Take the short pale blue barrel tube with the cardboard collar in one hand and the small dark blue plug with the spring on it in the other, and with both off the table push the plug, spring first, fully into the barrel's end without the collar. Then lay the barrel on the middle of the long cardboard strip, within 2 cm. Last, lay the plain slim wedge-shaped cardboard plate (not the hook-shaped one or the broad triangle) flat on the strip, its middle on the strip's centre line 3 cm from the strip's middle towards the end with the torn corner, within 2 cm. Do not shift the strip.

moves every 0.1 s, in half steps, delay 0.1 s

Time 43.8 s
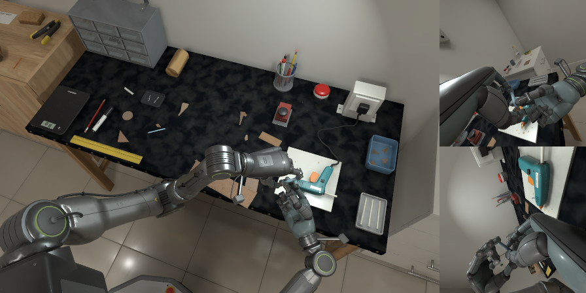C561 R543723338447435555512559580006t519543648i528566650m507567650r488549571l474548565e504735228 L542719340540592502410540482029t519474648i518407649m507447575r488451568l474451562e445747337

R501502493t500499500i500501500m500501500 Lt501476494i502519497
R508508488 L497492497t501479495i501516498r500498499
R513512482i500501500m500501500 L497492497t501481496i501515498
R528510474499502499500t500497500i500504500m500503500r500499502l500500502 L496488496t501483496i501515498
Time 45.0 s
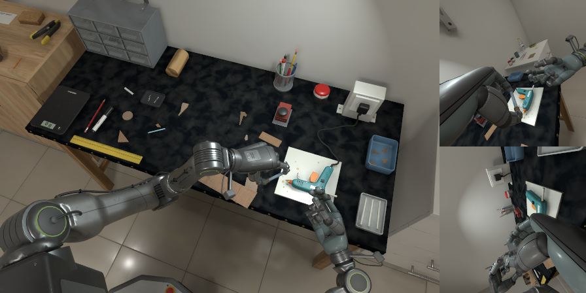C561 R564718326445445562525560576030t518532648i528579650m507580650r488549577l475547569e517729220 L530720344534594499411532468030t518473648i517404649m507447575r488449566l474450561e441746344

R588436444496512483500 L380586541477452525500
R574442451496512483500r500499501l500499501 L373594540477448525500t501488498
R561450456496510486500 L375596538479448524500
R550458462498510487500 L386596532481454521500
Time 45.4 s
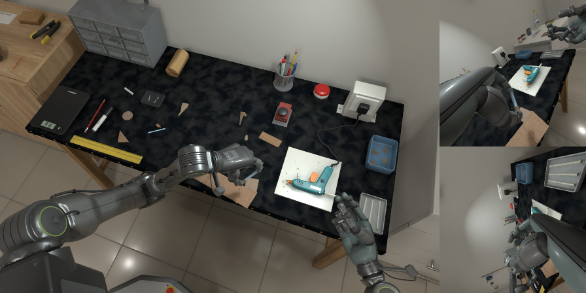C561 R578709318444452568536559572030t518532648i528579650m507580650r488548578l474546571e526723214 L512734351522597494419515444030t518473648i517404649m507447575r488449566l474450561e427750347

R539468468498508490500 L399594525485460519500
R526478477 L420590517489468515500
L441582512493476510500
L462572506496484507500
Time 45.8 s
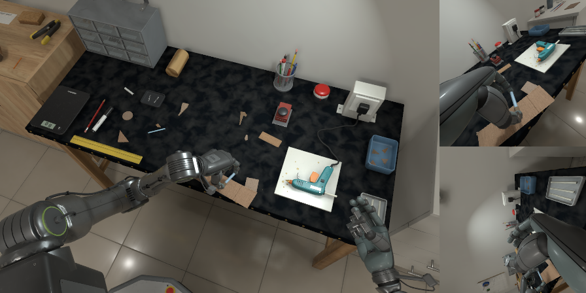C561 R585705313444456570542558570030t518532648i528579650m507580650r488548578l474546571e530720210 L497748355515598490432503427030t518473648i517404649m507447575r488449566l474450561e411756345

R500496497 L479560503499492504500
L490542499
L494526497
L497512497
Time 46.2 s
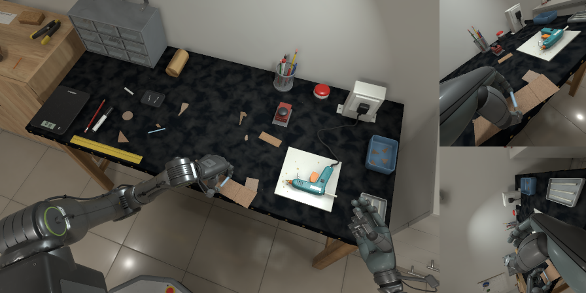C561 R585705313444456570542558570030t518532648i528579650m507580650r488548578l474546571e530720210 L493758355513599489436500423030t518473648i517404649m507447575r488449566l474450561e404760339

hold
hold
hold
hold
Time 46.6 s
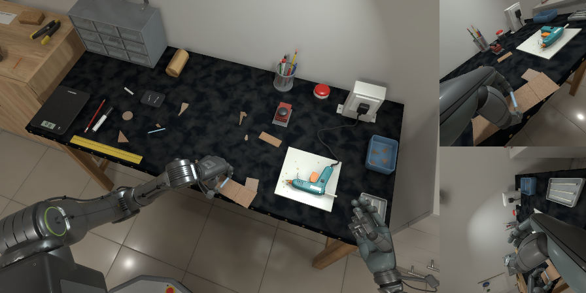C561 R585705313444456570542558570030t518532648i528579650m507580650r488548578l474546571e530720210 L493759355513599489436500423030t518473648i517404649m507447575r488449566l474450561e403761338

Lt501492499i501507500
Lt500505502i500496502m500500503r500501501
Lt500523502i500481501m500501507r500502505l501501502
Lt499534500i500476499m500499509r500504506l501502506
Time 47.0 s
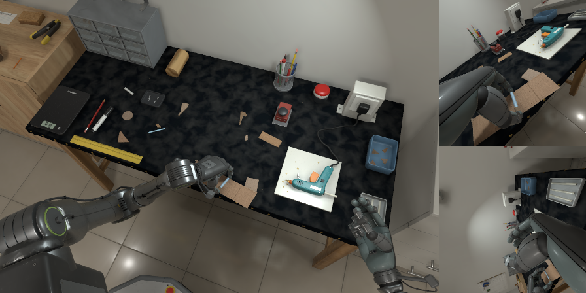C561 R585705313444456570542558570030t518532648i528579650m507580650r488548578l474546571e530720210 L493759355513599489436500423035t518476649i517400651m507447577r488449567l474450561e403761338

Lt500531498i501484498m500500507r500501505l501502508
Li501491498m500500506r500500503
Lt500507498m500501504r500500502l500501504
Lt500503499m500501503r500500502
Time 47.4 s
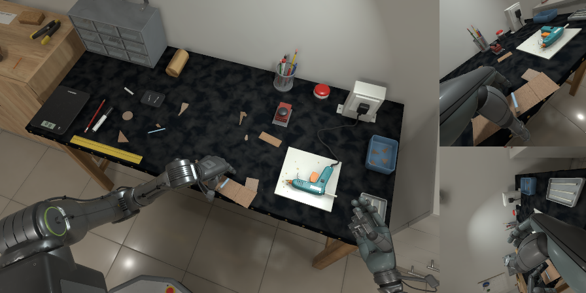C561 R585705313444456570542558570030t518532648i528579650m507580650r488548578l474546571e530720210 L493759355513599489436500423080t518511648i518379649m507447587r488451574l475453569e403761338

Lr500500502
Lt500495501i499501500r500500504
L499490499t500492501i499504500
L499478499t500489501i499507500
L496460507500504500500t500490500i500507499
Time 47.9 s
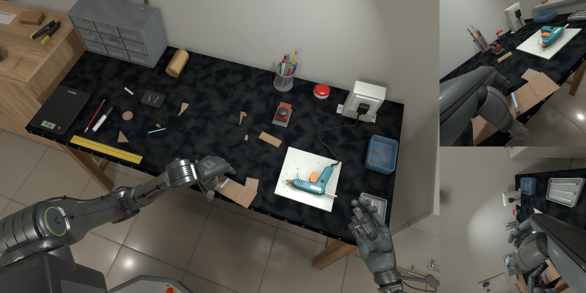C561 R585705313444456570542558570030t518532648i528579650m507580650r488548578l474546571e530720210 L493759355513599489436500423075t518508648i518383650m507448588r488452578l474454570e403761338

L491446519501508501500t500490500i500507499
L482446541504516501500t500490500i500507500
L474456562504524501500t500491499i500508500
L466468577504530501500t500490493i500510495
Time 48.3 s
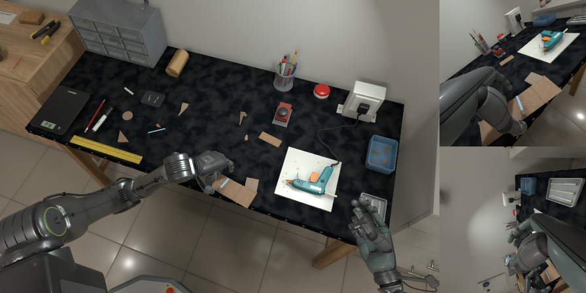C561 R585705313444456570542558570030t518532648i528579650m507580650r488548578l474546571e530720210 L492752358512599490433501426057t518495648i517392649m507448588r488452579l474454570e403756347

L461476589504534501500t500489485i500510489
L457482596503538500500t501491484i501509485
L456486600503540500500t501494488i502508486
L452492610504544501500t501494494i501505492
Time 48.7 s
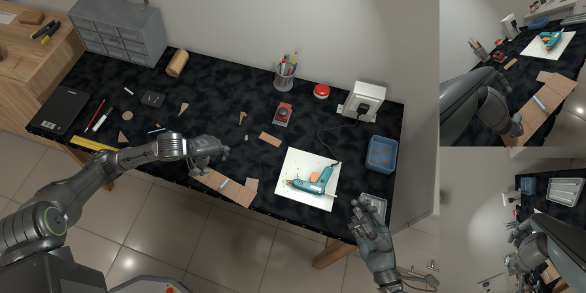C561 R585705313444456570542558570030t518532648i528579650m507580650r488548578l474546571e530720210 L487749371509599491421502439035t518480634i518407638m507448588r488452579l474454570e387740369

L446494623506548500500t501494497i501504496
L442496634506552500500t500497499i500504499
L441496638506552500500t500499500
L442496636507550498500i500502500
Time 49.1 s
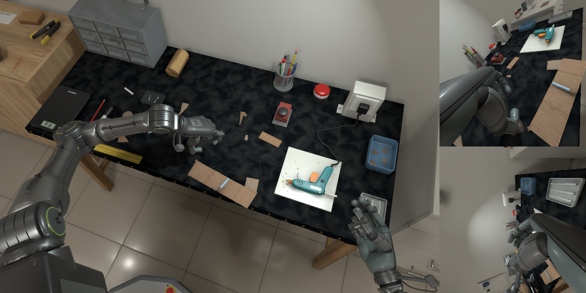C561 R585705313444456570542558570030t518532648i528579650m507580650r488548578l474546571e530720210 L479748389505599491408501461025t520474628i520414629m507448588r488452579l474454571e369716383

L445498633507548498500t500499500
L446500629508546500500
L446500626508546500500
L447502625508546500500
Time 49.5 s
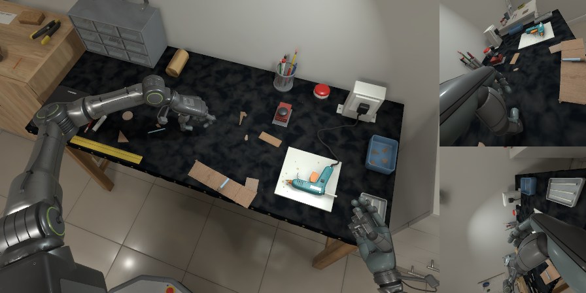C561 R585705313444456570542558570030t518532648i528579650m507580650r488548578l474546571e530720210 L470749410503600493401502488023t519473628i520416629m507448588r488452579l474454571e362702388

L447506622508548500500
L450510619507548501500
L452516610507546501500
L457522599507540501500
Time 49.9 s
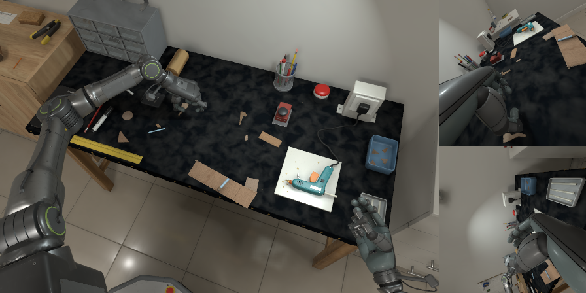C561 R585705313444456570542558570030t518532648i528579650m507580650r488548578l474546571e530720210 L462750431501600497401502513023t519473628i520416629m507448588r488452579l474454571e368699390

L465530578507534501500
L473536557506526503500
L483534531
L491526513
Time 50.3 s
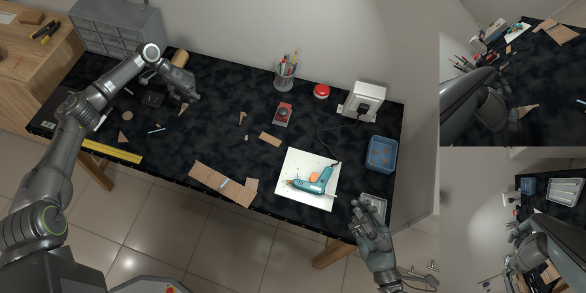C561 R585705313445456570542558570030t518532648i528579650m507580650r488548578l474546571e530720210 L456754445502600499405502532023t519473628i520416629m507448588r488452579l474454571e381701392

L496514502
hold
hold
L500498497
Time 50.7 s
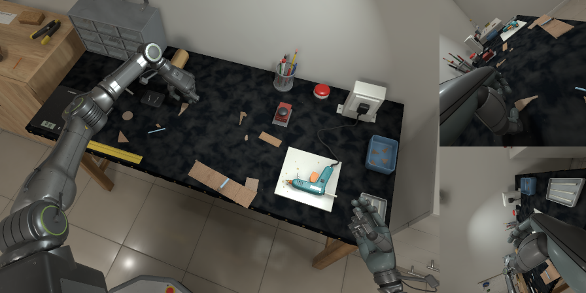C561 R585705313444456570542558570030t518532648i528579650m507580650r488548578l474546571e530720209 L455758448500600500406500535023t519473628i520416629m507448588r488452579l474454571e385702392

hold
hold
L498498496
L496502496
L494506495
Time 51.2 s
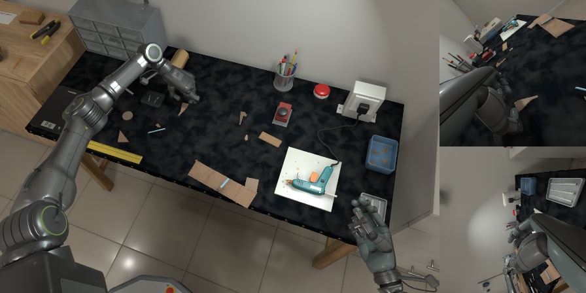C561 R585705313444456570542558570030t518532648i528579650m507580650r488548578l474546571e530720209 L456758447500600500406500535023t519473628i520416629m507448588r488452579l474454571e385702392

L494508495
L497510495
L497510495
L498512496
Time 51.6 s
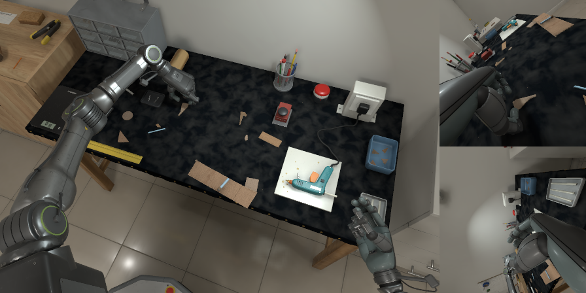C561 R585705313444456570542558570030t518532648i528579650m507580650r488548578l474546571e530720209 L455760447500600500406500535023t519473628i520416629m507448588r488452579l474454571e384703392

L497512497
L498512496
L498510496
L498510496
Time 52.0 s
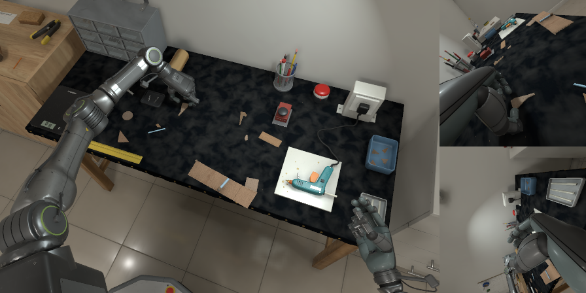C561 R585705313444456570542558570030t518532648i528579650m507580650r488548578l474546571e530720209 L455762447500600500406500535023t519473628i520416629m507448588r488452579l474454571e385704392

L497510497
L499512499
L500512497
L500512497
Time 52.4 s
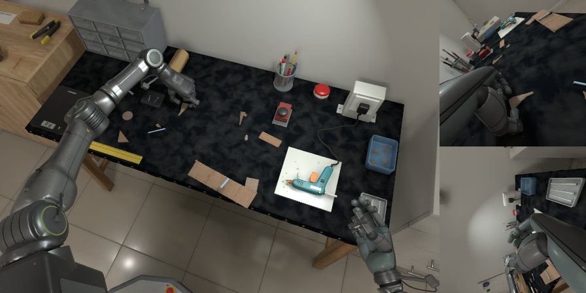C561 R585705313444456570542558570030t518532648i528579650m507580650r488548578l474546571e530720209 L455764447500600500406500535023t519473628i520416629m507448588r488452579l474454571e385705391

L498510496
L498510496
L498496496
hold
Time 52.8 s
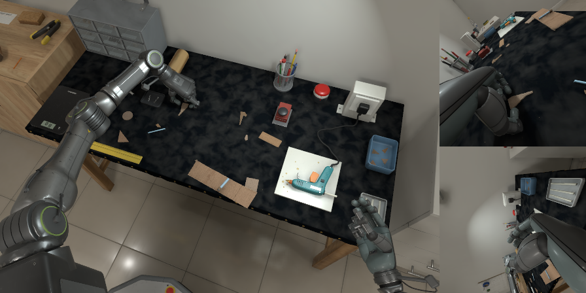C561 R585705313444456570542558570030t518532648i528579650m507580650r488548578l474546571e530720209 L455766447501600500406500535023t519473628i520416629m507448588r488452579l474454571e386705391

Lt501500500i500499501
Li500499501
hold
Li500499501
Lt500498500i500502501
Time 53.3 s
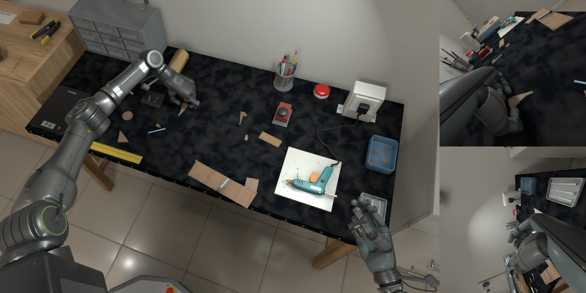C561 R585705313444456570542558570030t518532648i528579650m507580650r488548578l474546571e530720210 L455765447500600500406500535023t520473628i520416629m507448588r488452579l474454571e386705391

L499498499t500495500i500505500
hold
Li500505500
Li500505500
Lt500499500
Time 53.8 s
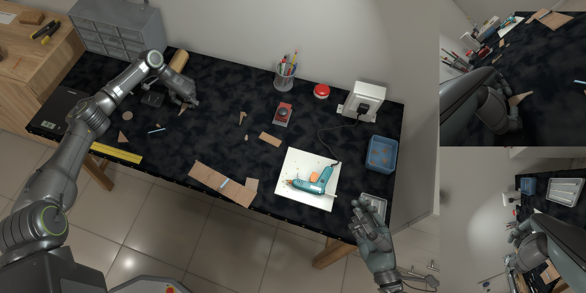C561 R585705313444456570542558570030t518532648i528579650m507580650r488548578l474546571e530720209 L455765447500600500406500535016t520468628i520421629m507448588r488452579l474454571e386705391

Lt501498500i501505500
Lt501497500i501505500
Lt500496500
Lt500500499i500501500
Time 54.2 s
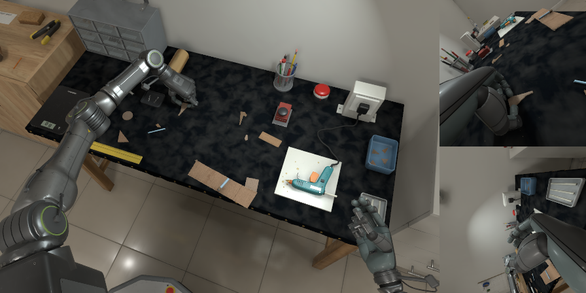C561 R585705313444456570542558570030t518532648i528579650m507580650r488548578l474546571e530720209 L455765447500600500406500535011t521466628i521426630m507448588r488452579l474454571e386705391

Lt500498498i500503498m500500498r500500498l501500499
Lt500497498m500500496r500500496l501500497
Lt500496499i500504499
Lm500500496r500500496l501500497
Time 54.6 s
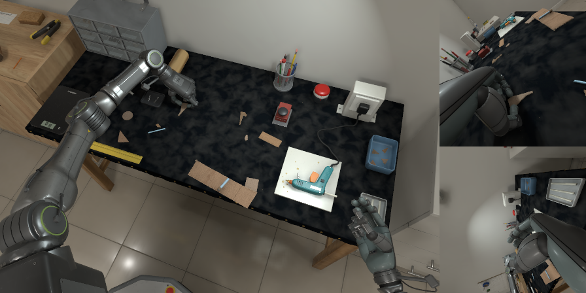C561 R585705313444456570542558570030t518532648i528579650m507580650r488548578l474546571e530720209 L455765447500600500406500535011t521466628i521426629m508448585r488452576l475453568e386705391

Lm500500496r500500497l501499497
Lm500500496r500500497
Li501504498m500500496r500499497l500499497
hold
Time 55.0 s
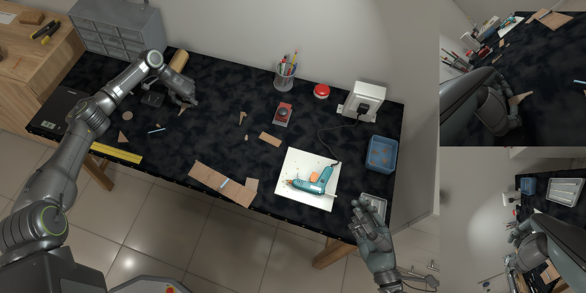C561 R585705313444456570542558570030t518532648i528579650m507580650r488548578l474546571e530720210 L455765447500600500406500535011t521466628i521426630m508448580r489452572l475453565e386705391

Lm500499497r499499497l500499498
L498496496
L498490496
L498480496r500498499
L498464496
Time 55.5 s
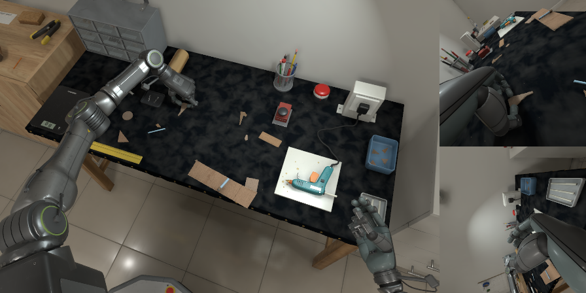C561 R585705313444456570542558570030t518532648i528579650m507580650r488548578l474546571e530720210 L455765447500600500406500535011t521466628i521426630m508447577r488451569l475451562e386705391

L502450489
L511444467501498501500
L523448438500496500500
L535460407500492500500
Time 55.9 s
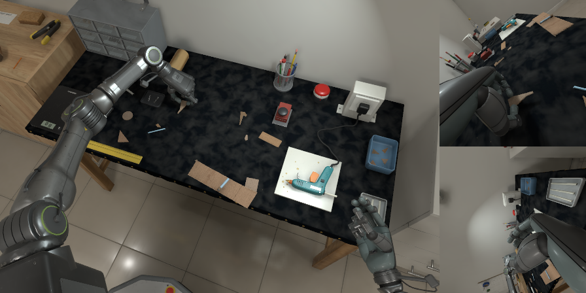C561 R585705313444456570542558570030t518532648i528579650m507580650r488548578l474546571e530720209 L455759446500600500406500535011t521466628i521426630m508447577r488449568l475451562e383703392

L542470384500490500500
L548480366499488499500
L553486354499486499500
L557492347499486499500
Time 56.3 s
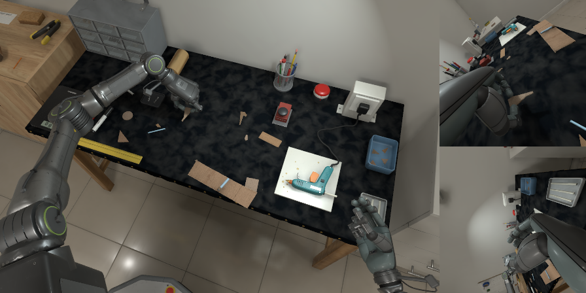C561 R585705313444456570542558570030t518532648i528579650m507580650r488548578l474546571e531720210 L461754431499600501405499531011t521466628i521426630m508447577r488449568l475451562e372703390

L559494344499486499500
L559498344499486499500
L559500344497486497500
L558502345499486499500
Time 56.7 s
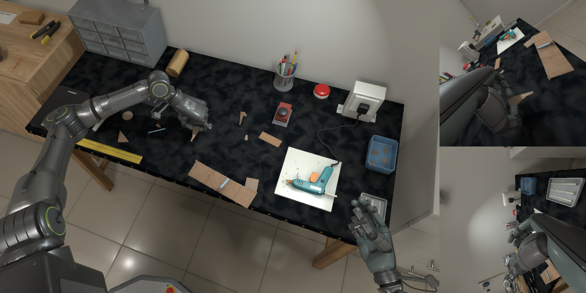C561 R585705313444456570542558570030t518532648i528579650m507580650r488548578l474546571e531719210 L470754407499600501403498523011t521466628i521426630m508447577r488449568l475451562e368708387

L558504348500486497500
L556506357500486497500
L551512368499486499500
L542520387499488499500
